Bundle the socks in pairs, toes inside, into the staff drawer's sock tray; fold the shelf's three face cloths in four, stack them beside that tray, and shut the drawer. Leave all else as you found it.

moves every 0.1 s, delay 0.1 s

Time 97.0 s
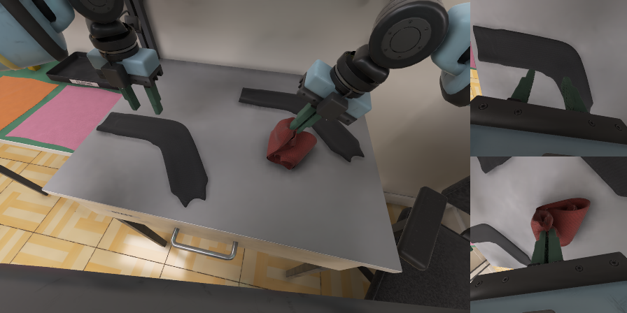C555 R533581319463592512587539472003e618530268 L451578334500600500597500476048e391533286 E505555

R518512495503504508500
R516513495502503508500
R513515496502502507500
R511515497502502506500
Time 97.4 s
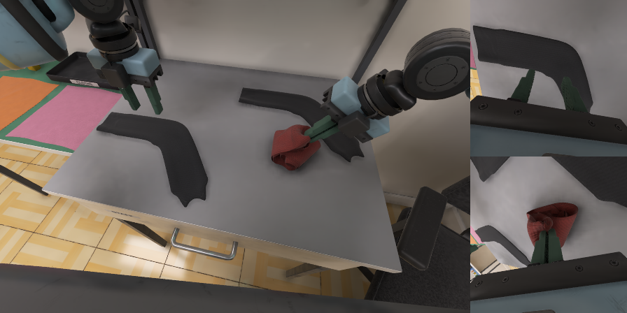C555 R541585317452586518580551469003e628536259 L451578334500600500597500476048e391533286 E505555

R508513498502502504500
R506510498502502503500
R503506498
hold
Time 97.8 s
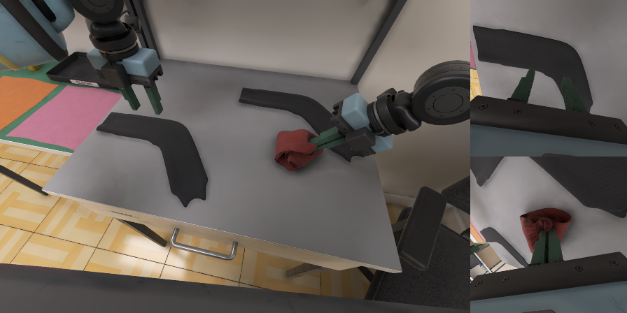C555 R545591316447582522576557469003e633541253 L451578334500600500597500476048e391533286 E505555

hold
hold
R501503500
R502505499
R503507499499500500500
